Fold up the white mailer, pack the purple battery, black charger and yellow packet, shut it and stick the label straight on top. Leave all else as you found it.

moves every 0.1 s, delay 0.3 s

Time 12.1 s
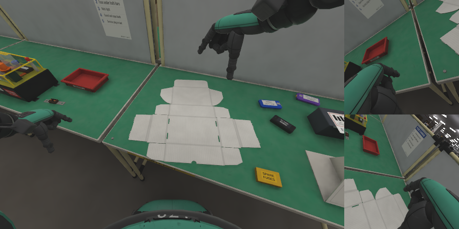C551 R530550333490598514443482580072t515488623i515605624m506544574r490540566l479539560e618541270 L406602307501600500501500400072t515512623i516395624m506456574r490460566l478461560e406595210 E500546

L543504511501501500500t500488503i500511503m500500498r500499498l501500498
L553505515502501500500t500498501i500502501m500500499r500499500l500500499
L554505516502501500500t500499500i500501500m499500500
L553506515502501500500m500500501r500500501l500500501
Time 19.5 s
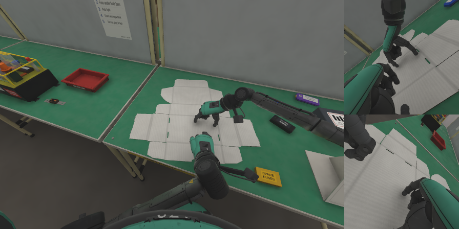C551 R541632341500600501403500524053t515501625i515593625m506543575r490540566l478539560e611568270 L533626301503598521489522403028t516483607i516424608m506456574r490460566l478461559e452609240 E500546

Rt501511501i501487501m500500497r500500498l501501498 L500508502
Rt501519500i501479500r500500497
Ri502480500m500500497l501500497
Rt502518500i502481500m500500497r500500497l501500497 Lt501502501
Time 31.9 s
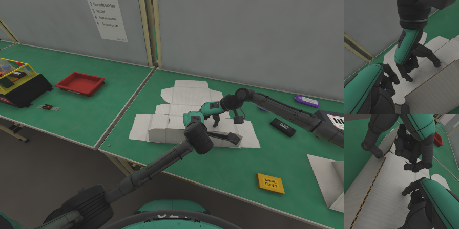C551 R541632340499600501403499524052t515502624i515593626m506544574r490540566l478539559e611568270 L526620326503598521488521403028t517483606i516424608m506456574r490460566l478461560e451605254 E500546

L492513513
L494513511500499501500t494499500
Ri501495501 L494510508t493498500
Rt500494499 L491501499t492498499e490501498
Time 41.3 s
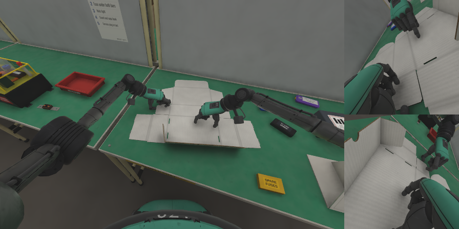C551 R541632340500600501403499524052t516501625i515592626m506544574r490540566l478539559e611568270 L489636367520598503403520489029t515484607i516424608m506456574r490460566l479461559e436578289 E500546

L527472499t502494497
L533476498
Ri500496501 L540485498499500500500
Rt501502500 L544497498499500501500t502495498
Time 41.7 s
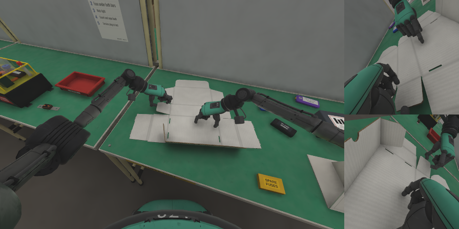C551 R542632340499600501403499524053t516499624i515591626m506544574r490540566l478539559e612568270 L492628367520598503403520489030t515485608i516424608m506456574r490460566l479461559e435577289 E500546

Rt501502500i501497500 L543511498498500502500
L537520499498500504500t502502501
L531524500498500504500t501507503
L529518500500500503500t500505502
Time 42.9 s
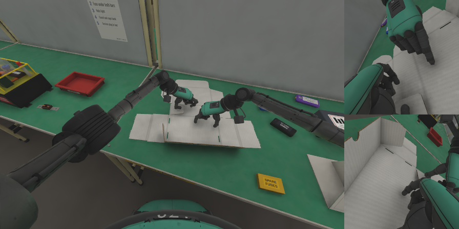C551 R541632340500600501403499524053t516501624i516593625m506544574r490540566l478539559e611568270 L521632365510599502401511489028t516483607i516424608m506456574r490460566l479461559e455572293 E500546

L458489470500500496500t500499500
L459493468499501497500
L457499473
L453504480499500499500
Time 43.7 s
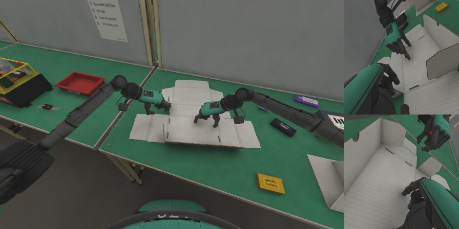C551 R541632340500600501403499524053t516500625i515592625m506544574r490540566l478539559e611568270 L487622346521598503403521489028t516482607i516424608m506456574r490460566l479461559e414583275 E500546

L460523493
L472534497
L486532500
L498523501
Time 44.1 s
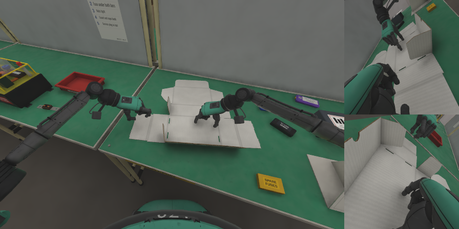C551 R541632340499600501403499524053t516501624i515593626m506544574r490540566l478539559e611568270 L466626341521598503403521489028t516482607i516424608m506456574r490460566l479461559e402582264 E500546

L502512502
hold
L502508502499501500500
Rt500501500
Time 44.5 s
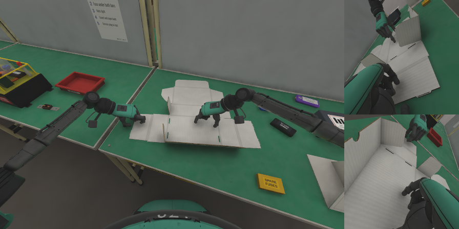C551 R541632340499600501403499524053t516501624i515593626m506544574r490540566l478539559e611568270 L460637340521598503403521489027t517482606i516424608m506456574r490460566l479461559e402584261 E500546

hold
L503507502t499501501
L509506502
L515505503t499502501
Ri501495500 L516505503
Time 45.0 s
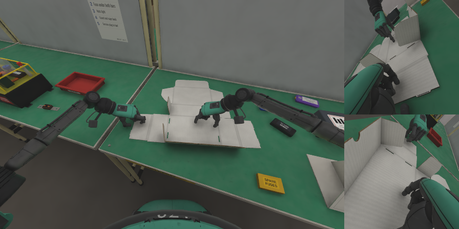C551 R541632341499600501403499524053t516501624i515593626m506544574r490540566l478539559e611568270 L460637340520598503403520489027t517481606i516424608m506456574r490460566l479461559e402584262 E500546

L513505502
Rt500501501 L509504501
L508504501t500498499
Rt500502501 Lt500497499
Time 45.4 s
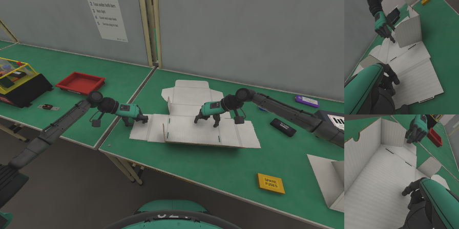C551 R541632341499600501403499524053t516500624i515593626m506544574r490540566l478539559e611568270 L463636341520598503403520489029t516484607i516424608m506456574r490460566l479461559e403584263 E500546

Ri500496501 Lt500496499
Ri500497501 Lt500495499
Rt500503500 Lt500495498
L507503501t500494498
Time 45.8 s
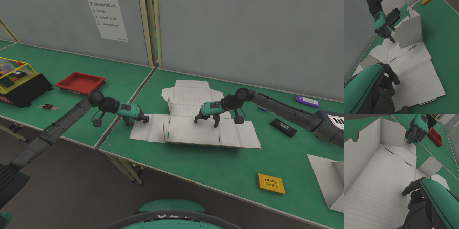C551 R542632341500600501403499524053t516500625i515592625m506544574r490540566l478539559e611568270 L464636341520598503403520489031t516486607i516424608m506456574r490460566l479461559e404584263 E500546

L508500501e499498501
L509495501t500494498
L513485501t500493497
L519476500
L526473500t500492496
Rt500504501i500498501 L532475499t500491495
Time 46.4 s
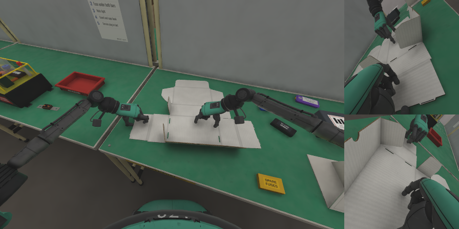C551 R542632340499600501403499524053t516500624i515592625m506544574r490540566l478539559e612568270 L464636340520598503403520490030t516485608i516424608m506456574r490460566l479461559e403583263 E500546

Ri501499500 L537479499
Rt500505501i501499500 L539483498t500492496
Ri501499500 L538487499t500496498
L534485501t500501500
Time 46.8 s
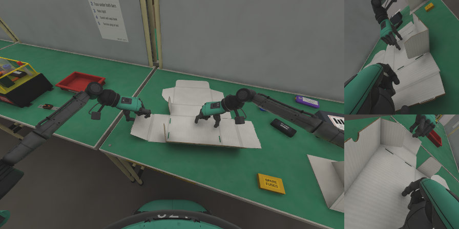C551 R542632341499600501403499524053t515499624i515591626m506544574r490540566l478539559e612568270 L469624341520598503403520490029t516484607i516424608m506456574r490460566l479461559e402581265 E500546

L534481500t500503502
Rt500503500 L535480499t500505503
L538485499t500505503
L540490500
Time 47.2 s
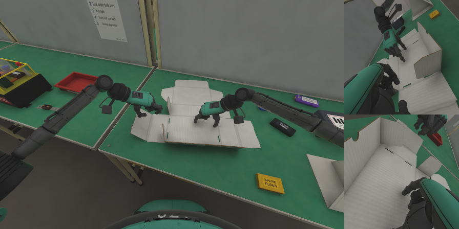C551 R541632340500600501403500524052t516501625i516594625m506544574r490540566l478539559e611568270 L482616339520598502403520490021t516476603i516424608m506456574r490460566l479461559e405581268 E500546

Rt500503501 L540497500t500502501
L536502500t500501500
Rt500502501i500496501 L523504501
L506501502
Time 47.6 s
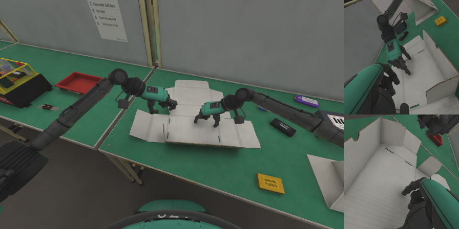C551 R542632340500600501403500524053t516501624i515594625m506544574r490540566l478539559e611568270 L498608338521598502403521490026t516481606i516424608m506456574r490460566l479461559e412582274 E500546

L487493503
L473484504500501502500
L469477504499503505500
Rt499503500 L472473503499506508500
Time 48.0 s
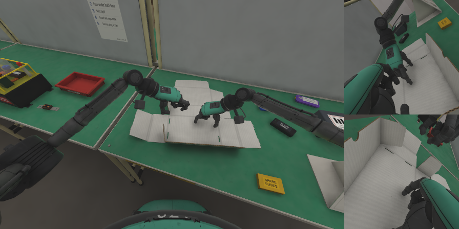C551 R541632340500600501403500524053t516501625i515593625m506544574r490540566l478539559e611568270 L507609337521598502403521490027t516482607i516424608m506456574r490460566l479461559e417583277 E500546

L477471502499508510500
Ri499497500 L481472502499508510500e496477514
Ri499497500 L488483502499505506500e497484510
hold
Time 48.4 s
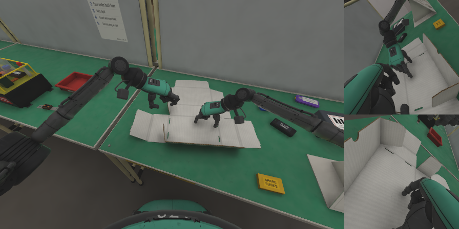C551 R542632340500600501403499524053t516500625i515592626m506544574r490540566l478539559e611568270 L495600337515599502401515494027t516482606i516424608m506456574r490460566l479461559e412577278 E500546

hold
Rt500503500
L502501503
Ri500497501
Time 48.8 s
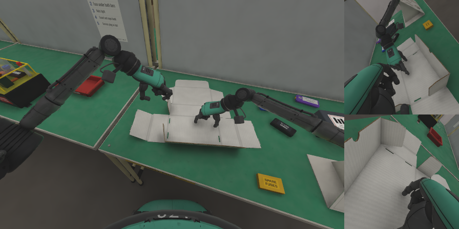C551 R541632340500600501403499524053t516500624i515593625m506544574r490540566l478539559e611568270 L489592337506600500400506502027t516482606i516424608m506456574r490460566l479461559e410571282 E500546

L493507504500499499500
L479518505499498497500
Rt500503501 L468526505499497496500
L464528505500496495500
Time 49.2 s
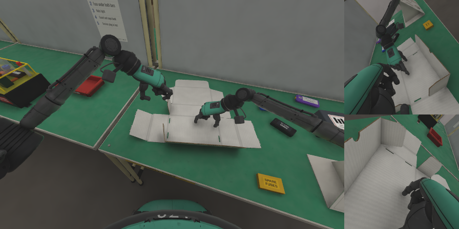C551 R541632340499600501403499524053t516501624i515593625m506544574r490540566l478539559e611568270 L489592337506600501400506502027t516482606i516424608m506456574r490460566l479461559e410571282 E500546

L464528505500496495500
L465528505500496495500
L466529505500496495500
Ri500497500 L467531504500496495500
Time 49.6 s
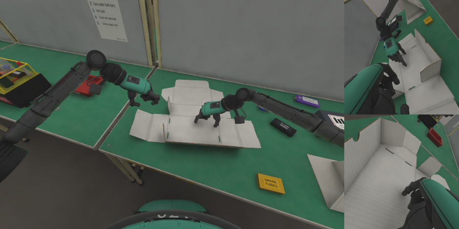C551 R542632340499600501403499524053t516501624i515593626m506544574r490540566l478539559e611568270 L476602338512599501401512497027t516482606i516424608m506456574r490460566l479461559e403574274 E500546

L476534504500497496500
L489540504
L504540502
L516535501
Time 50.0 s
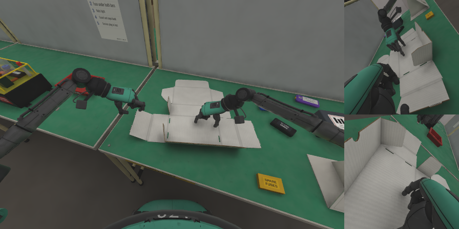C551 R542632340500600501403499524053t516501624i515593625m506544574r490540566l478539559e611568270 L461614339520598502402520491027t516482606i516424608m506456574r490460566l479461559e397577264 E500546

L521523501
L519507501
L519493501
L522485501
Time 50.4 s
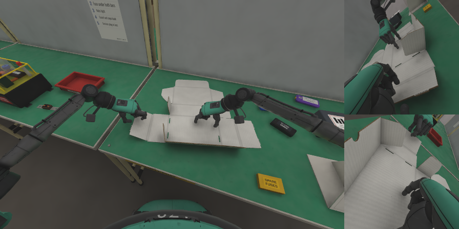C551 R542632340500600501403499524053t516500624i515593625m506544574r490540566l478539559e611568270 L464629339521598502403521490027t516482606i516424608m506456574r490460566l479461559e400582262 E500546

Ri500497501 L526485500
L529488500e505499508
L524493500e505499507
L513497501
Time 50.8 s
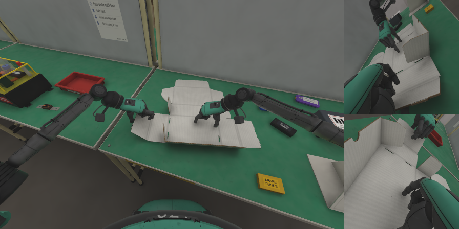C551 R542632340500600501403499524053t516500624i515593625m506544574r490540566l478539559e611568270 L472626339521598503403521490027t516482607i516424608m506456574r490460566l479461559e403583264 E500546

hold
hold
Li501505500
hold
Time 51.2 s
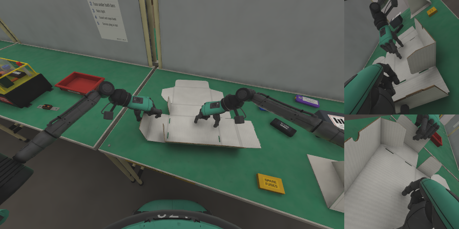C551 R542632340500600501403499524053t516501624i515593626m506544574r490540566l478539559e611568270 L480623338520598502403521490028t516483607i516424608m506456574r490460566l479461559e404583266 E500546

Li501505500
Li500505500
Li500505500
Li500505500
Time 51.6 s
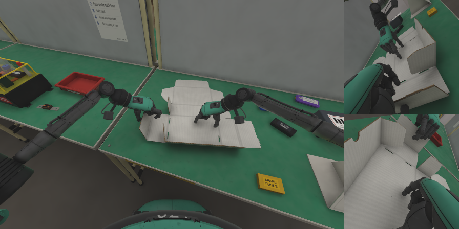C551 R542632340499600501403499524053t516501624i515593626m506544574r490540566l478539559e611568270 L480623338521598503403521490026t516483607i517428608m506456574r490460566l479461559e405583266 E500546

Li501505500
Li501505500
Li501505500
Li500505500
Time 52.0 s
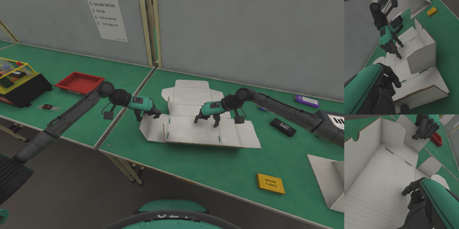C551 R542632340499600501403499524053t516501624i515593626m506544574r490540566l478539559e611568270 L480623338521598502403521490023t516483607i517433608m506456574r490460566l479461559e405583266 E500546

Li500505500
Ri500497500 Li500505500
Li501506500
Li501506500
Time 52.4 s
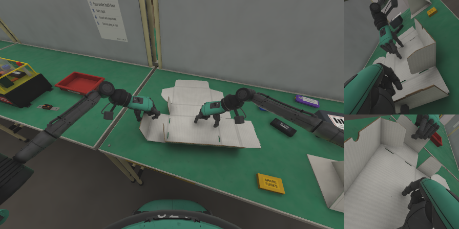C551 R542632340499600501403499524053t516501624i515593626m506544574r490540566l478539559e611568270 L480623338521598502403521490020t516483607i518439608m506456574r490460566l479461559e405583266 E500546

Li501506499
Lt500497499i500502498
Lt501489498i501507495m500500498r500500498l500500498
Lt502481495i503513490m500500497r500500497
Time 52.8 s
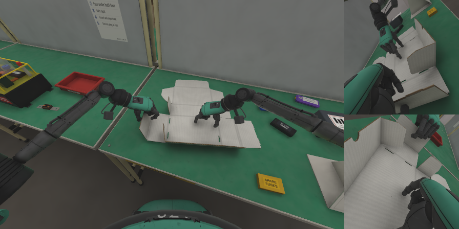C551 R542632340500600501403500524053t516500624i515593625m506544574r490540566l478539559e611568270 L480623338521598502403521490017t516483607i519446609m506456574r490460566l479461559e405583266 E500546

Lt502477493i504517487m500500497l501500497
Ri500497501 Lt502479491i503511491m500500497r500500497l501500498
Lt503474486i502510496m500500497r500500497l501499498
Rt500505501 L507501503i502510495m500500497r500500497l500500498
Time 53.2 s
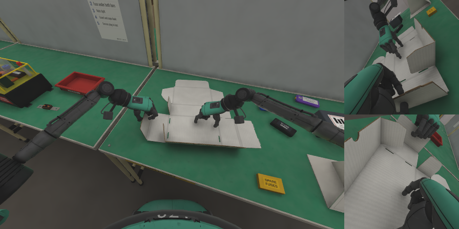C551 R542632340500600501403499524053t516500624i515593625m506544574r490540566l478539559e611568270 L479623338520598503403520491005t516476608i521456601m506456572r490459565l479460558e405583266 E500546

Lm500500497r500500497l500500498
Lt504476482i503511491m500500497r500500497l500500498
Ri500498501 Li503512489m500500497r500500497l500500498
Lm500500497r500500497l500500498
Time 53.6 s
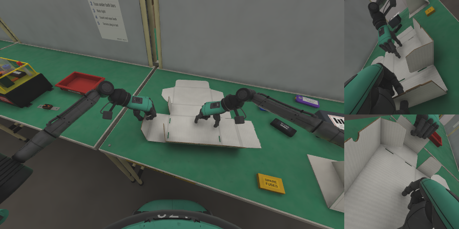C551 R542632341499600501403499524053t516500624i515592625m506544574r490540566l478539559e612568270 L479623338519598502402519491000t516473611i521459602m506456568r490457564l479460555e405582267 E500546

hold
Ri501498500 Lm500500497r500500498l500499498
Lt504477480m500500497r500500498
hold
hold
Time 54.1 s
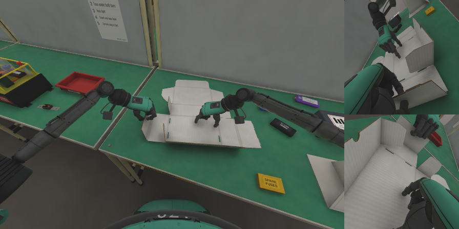C551 R542632341499600501403499524052t515501625i515592626m506544574r490540566l478539559e612568270 L479623338519598503402519491000t516472612i521458603m506455566r490455562l479460553e405582266 E500546

L502486504499499502500i503513487r500500498l500499499
L501472504498499506500
L506468503498499507500
Rt500504500 L513472503t504480482i503514489r500501499
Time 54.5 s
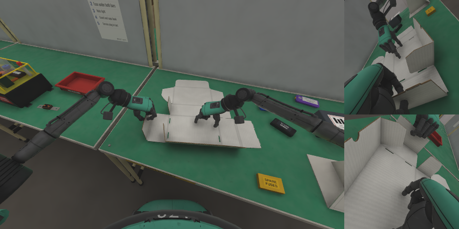C551 R542632341500600501403500524053t516501625i515593625m506544574r490540566l478539559e612568270 L479623338519598503402520491001t516472612i521458603m506454564r490455560l479459551e404582266 E500546

L521477502500500498500
L528481502500500493500
L532484502501500488500i503514491r500501498
L533488502501500485500
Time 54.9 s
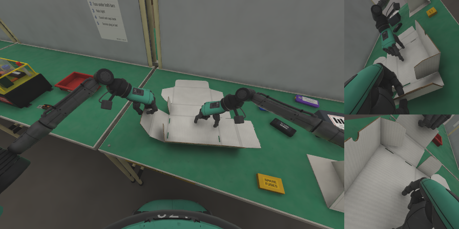C551 R542632340500600501403500524052t516501625i515593625m506544574r490540566l478539559e611568270 L481611337512599502401512490000t516469611i521456601m506455563r490455558l478458551e404578270 E500546

L534494502501500484500
L535497502501500484500
Rt500503501 L536500502501500483500
L534501502501499484500t503484487i503511491
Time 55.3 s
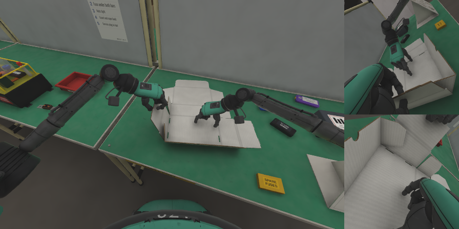C551 R542632341500600501403499524053t516501624i515593625m506544574r490540566l478539559e611568270 L493604337526597503404526490000t516469611i521456602m506455563r490456557l478458550e408581272 E500546

L523502503501499489500t501493496i501505496m500501501
L511502504t501500499i501502497
Lt500501499i501503496
Lt500502499i501503496
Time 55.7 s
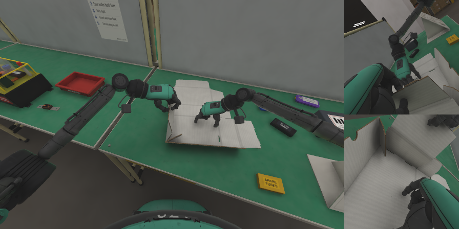C551 R542632341500600501403500524053t516501625i515593625m506544574r490540566l478539559e611568270 L507602336546589505412546491001t516470612i520454606m506454562r490457556l478458550e415588270 E500546

Lt501502499i501502496
Rt500503500 Lt501503499i500497498m500500502r500501501l500501501
Lt501505497i498486499m500500505r500500503l501503503
Lt501507497i497481500m500501509r500501504l500501504
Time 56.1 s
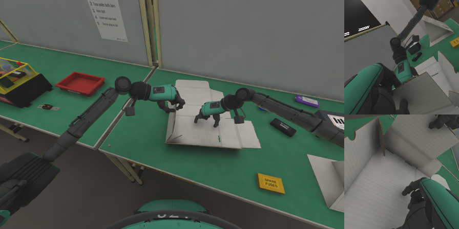C551 R542632341500600501403500524053t516501625i515593625m506544574r490540566l478539559e611568270 L510602336549587506414549491004t516472611i520451607m506455563r490457556l478458550e416589269 E500546

Lt501505497i497482500m500503509r500502507l500501504
Ri500496500 L499501503499500501500t500501498i498492502m500501509l500500506
L487497503499500507500t500498499m499500507r500501502
Ri500496501 L475493504498501513500t500499499i500500501m500499504r500501503
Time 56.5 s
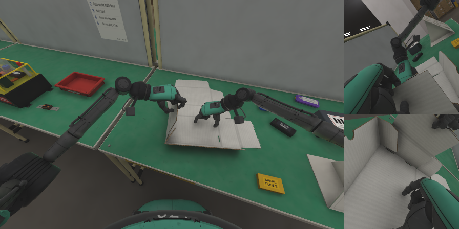C551 R542632340500600501403499524053t516501624i515593625m506544574r490540566l478539559e611568270 L510602336550587506414550491015t516478608i518439606m507455567r490457559l479460553e416589269 E500546

L468491505498501516500t500494499i501504499m500500498r500501501l501500500
L468491505498503517500t500501500i500496500m500500498r500500502l501500501
L473488504498505517500r500500501
Rt499503501 L478485503498505516500
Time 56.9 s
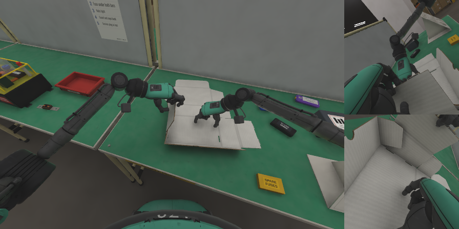C551 R542632340500600501403500524053t516501624i515593625m506544574r490540566l478539559e611568270 L504601336542591505410542491020t517478606i517431608m506457577r490459564l478461559e413586271 E500546

L481482503499506516500t499504500i499496500
L484482503499506514500
L491489503499504509500
hold
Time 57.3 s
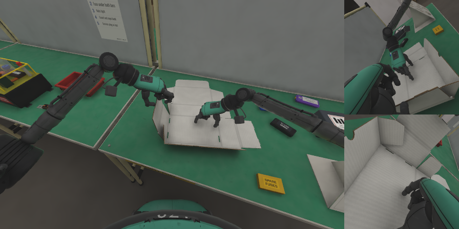C551 R542632340499600501403499524053t516501624i515593626m506544574r490540566l478539559e611568270 L491596337519598501402519496022t517479606i517427607m506457575r490460566l479461559e409577276 E500546

L501501502
hold
L502501502500500500500
Lt501502504i500497506m500500504r500500501
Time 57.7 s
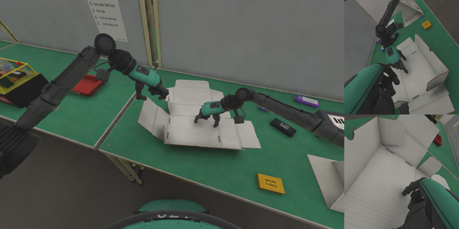C551 R541632340500600501403499524053t516501625i515593626m506544574r490540566l478539559e611568270 L486591337505600500400505502026t516482606i516425607m506457575r490460566l479461560e409571281 E500546

Rt499502500i501496500 L501501503t503509513i500487515m499498520r500502512l501502505
Lt500519517i501477516m498478541r498492537l500500525
Lt498526513i503475510m498445545r497461553l497478545
Lt499521505i505484503m499446530r496435542l492442540
Rt499503500 Lt499512500m500462510r498448521l492436518
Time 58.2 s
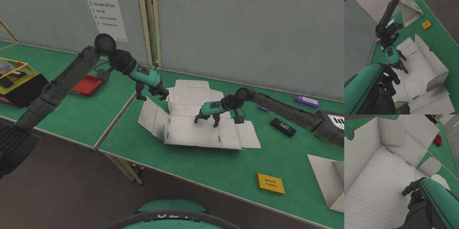C551 R542632340500600501403499524053t516501625i515593626m506544574r490540566l478539559e611568270 L486591337505600500400505502031t517484611i516420615m506457581r490461569l479461561e409571281 E500546

Lt499505499i502499500m500481500r501473502l495459499
Lr501487498l499484494
R505515497499501499500 L503501502t499498500i501500500m500497499r501494498
R512500497498506498500 L513502502500500501500e505497505
